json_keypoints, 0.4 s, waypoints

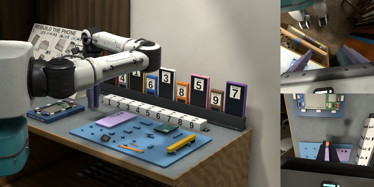R 473 -298 65, -1 0 -100, 69 -72 -1, 12. L 337 159 181, 0 0 -100, 0 100 0, 128. Camera -1168 -424 639, 95 -3 -31, -3 -100 1
{"right": {"points": [473.7, -297.4, 185.1, 461.4, -286.0, 65.2, 483.8, -309.3, 65.1]}, "left": {"points": [337.2, 158.7, 301.2, 337.2, 232.6, 181.1, 337.5, 84.6, 181.2]}}

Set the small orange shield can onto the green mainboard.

{"right": {"points": [548.2, -226.6, 183.9, 537.1, -217.0, 63.9, 559.6, -236.9, 64.0]}, "left": {"points": [337.3, 159.1, 300.5, 337.1, 232.9, 180.4, 337.3, 84.9, 180.7]}}
